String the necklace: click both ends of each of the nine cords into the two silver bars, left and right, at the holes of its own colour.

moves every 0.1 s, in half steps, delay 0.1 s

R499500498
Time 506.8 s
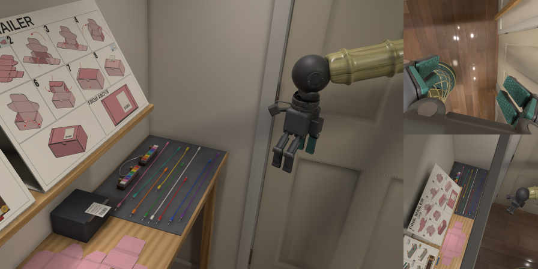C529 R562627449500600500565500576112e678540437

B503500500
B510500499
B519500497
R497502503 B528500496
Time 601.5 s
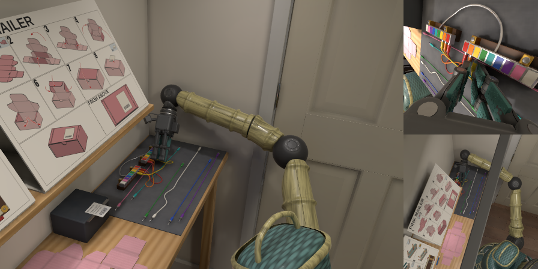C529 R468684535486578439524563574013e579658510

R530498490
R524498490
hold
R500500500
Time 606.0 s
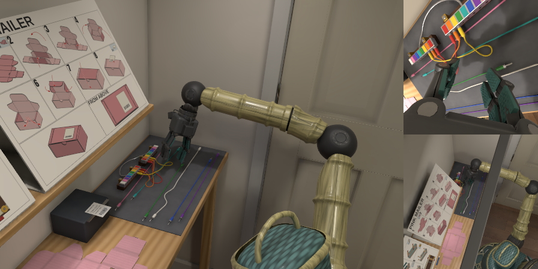C529 R482677525475595483592528525054e605632486

R510506493501564473500e468446444
R508508497495564473500e458452451
R507510501493560476500e453462459
R506510506494550480500e460472472
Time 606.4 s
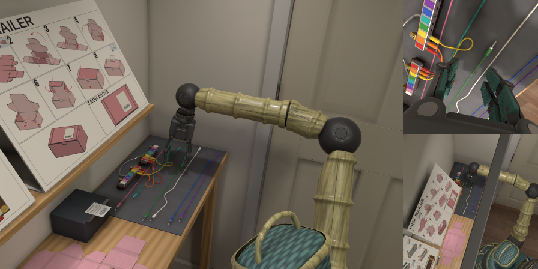C529 R484678524489599491597509478054e597622475

R503508506494534486500
R501506504496518493500
hold
hold
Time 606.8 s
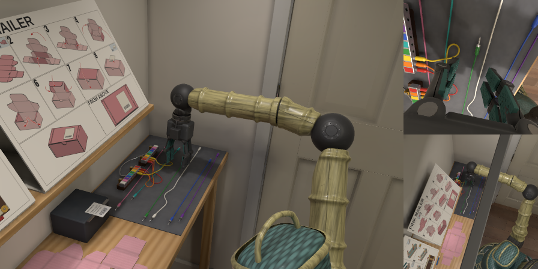C529 R485680525495599489590500457054e593620473

hold
R504506507500490500460
R509512514500482500500
R509520514500482500500
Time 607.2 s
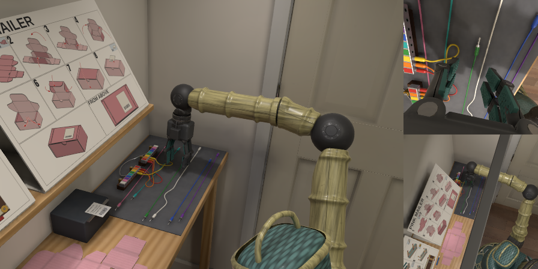C529 R485681526495599489592500461049e593621475

R506522508501486501500
R503522503
R500520500
R494510500
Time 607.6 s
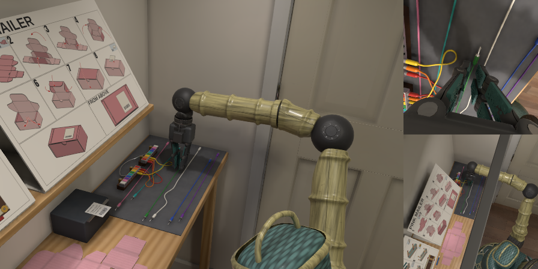C529 R487685527496599489595501469014e595622477

R492502503
R493500501
R497504500
R501506499
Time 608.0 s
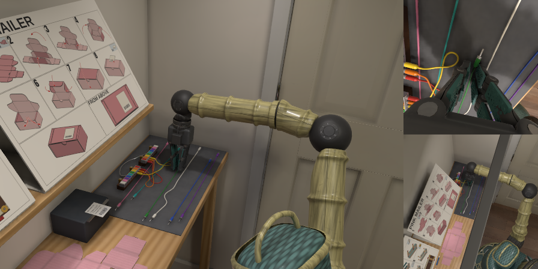C529 R485687528496599489595501469014e593623477

hold
R500502500
R499502499499500499486
hold
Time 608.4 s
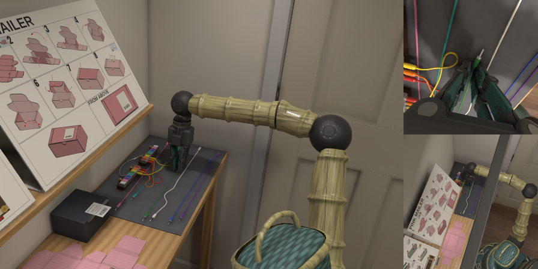C529 R485687528496599489595501469014e593623477

R500502500500500500500
hold
hold
hold
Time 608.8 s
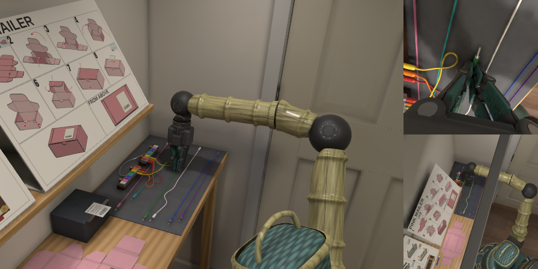C529 R486688528496599489595500469006e593623477

R497484500501492501500e506506506
R496466499501482507500
R497464497503464514500
R499472499503446520500
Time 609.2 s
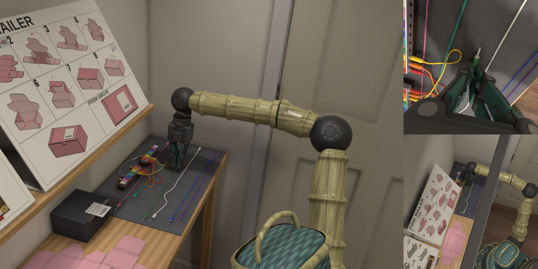C529 R485682528493599489598506483006e596625479

R499482504500440523500e541544543
R497488506497438525500
R496494507495438526500
R493494507492438523500
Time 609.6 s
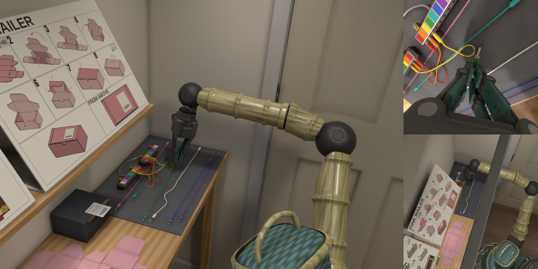C529 R484679529482597484595521524006e602632486

R492498511487438521500
R490502513486438520500e484558554
R486504514485438519500
R482506516482438519500
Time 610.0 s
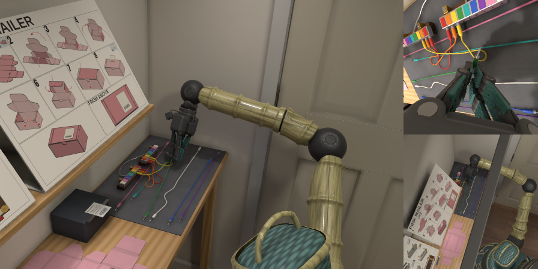C529 R482679532480591463565541564006e600646500

R478508517480436514500
R475512517480440512500
R472516512485454507500
R475514509490472504500
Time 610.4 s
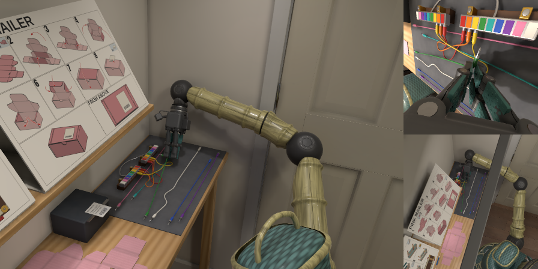C529 R477682535492583444530555578006e584654507

R479508504496488501500
R480506503
R483502503500500500500
R486500503
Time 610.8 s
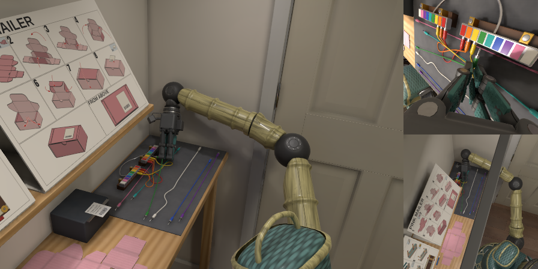C529 R474683536494581442525557578006e579655508

R489498503
R489500503e490506504
R490500502
hold
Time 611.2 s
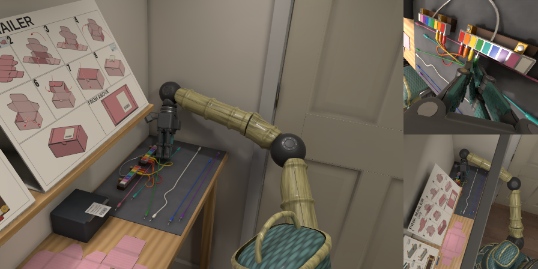C529 R471683537495581442525557578006e575656509

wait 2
R496500501
hold
R497500500501500501510
R497500500501500501507
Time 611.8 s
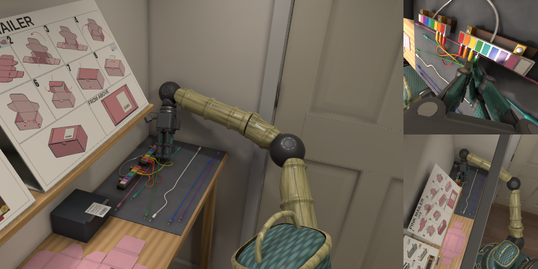C529 R471683537495581442525557578011e575656509

hold
R499498499
R501498499
R510498496
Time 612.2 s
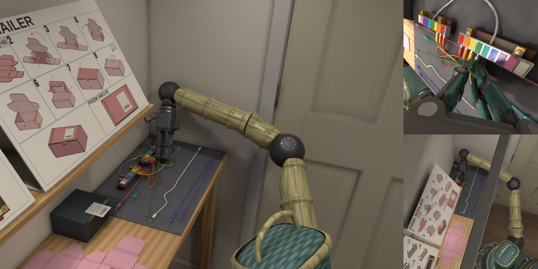C529 R471683537494582442524557578013e575656509

R518500493
R514500494
R506500497
hold
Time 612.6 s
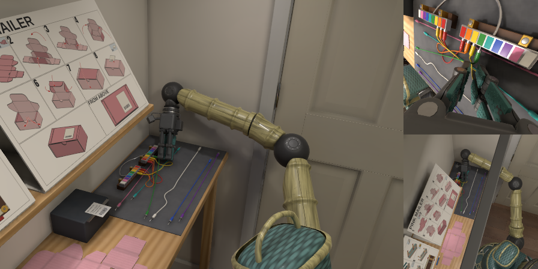C529 R473683536494582442524557578013e578656509

R501498499500500500487
hold
hold
hold
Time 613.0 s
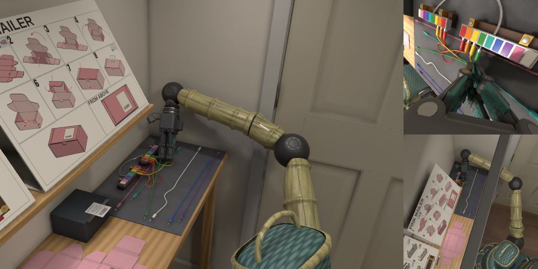C529 R474683536494581442524557578001e579656509

R497500500
R493500501
R486500503
R483500503
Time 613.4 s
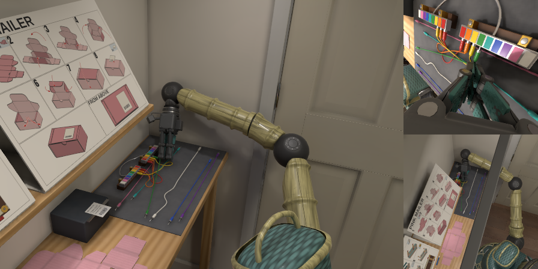C529 R473683537494581442524557578001e578656509

R484502502
R482502502
R477502503
hold
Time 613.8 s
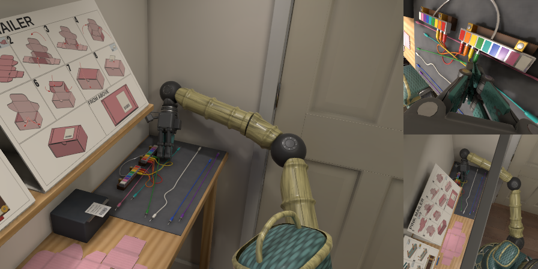C529 R472683537495581442525557578001e575656508

hold
hold
hold
R491504497
R496504496500502503515
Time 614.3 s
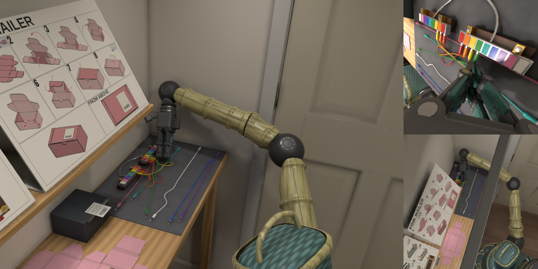C529 R471683538496581442525557578001e574656508

R496504496
hold
R499500499
R504496501
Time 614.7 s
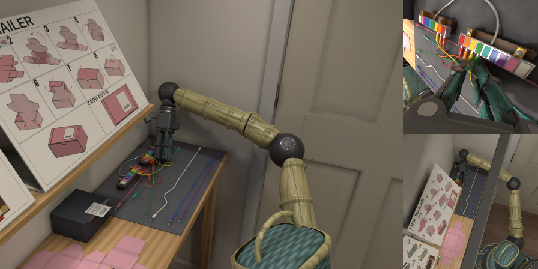C529 R470683537495581442524557578021e574656508

R504488501
R503478497500502500533
R504470496
R504468496
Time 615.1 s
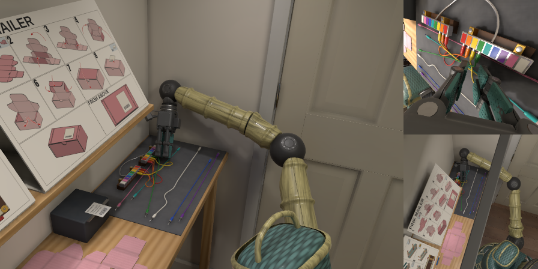C529 R471680537494581442525558578027e575655508

R503480497
R500492497
hold
hold
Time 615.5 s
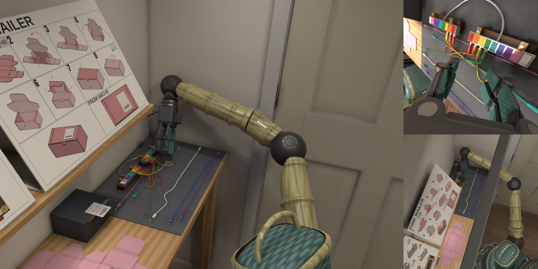C529 R472677537494581442525558578054e575654507

hold
hold
R507498482507488504500
R514496463516476513500e537494497
R522492443523464520500
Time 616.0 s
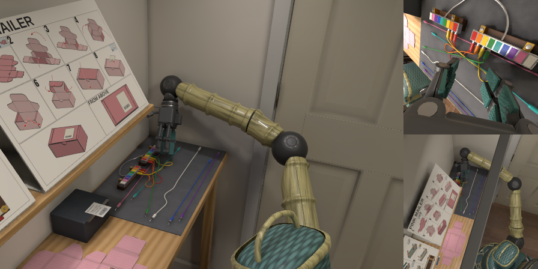C529 R473676533495584446516554583054e579653506

R528496432530456524500
R526494422537452525500
R523494425538452524500
R518498428540452522500e561492487
